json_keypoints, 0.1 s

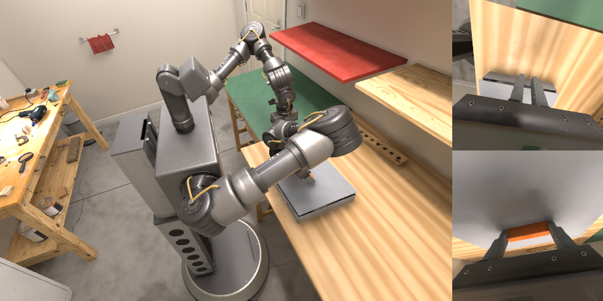R 463 -21 85, 52 8 -85, -15 99 0, 80. L 442 191 137, -1 0 -100, 99 14 -1, 15. Base. Camera 155 -582 860, 1 72 -70, 97 -16 -16
{"right": {"points": [401.3, -30.6, 187.5, 471.1, -70.1, 85.3, 455.7, 28.4, 85.2]}, "left": {"points": [442.6, 191.6, 257.4, 459.4, 193.5, 137.3, 424.6, 188.7, 137.5]}, "base": [0.0, 0.0, 0.000]}

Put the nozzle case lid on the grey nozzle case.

{"right": {"points": [400.8, -30.7, 186.2, 469.3, -60.9, 84.1, 456.9, 18.8, 84.1]}, "left": {"points": [442.4, 191.5, 257.6, 459.2, 193.3, 137.5, 424.5, 188.5, 137.7]}, "base": [0.1, 0.0, 0.000]}
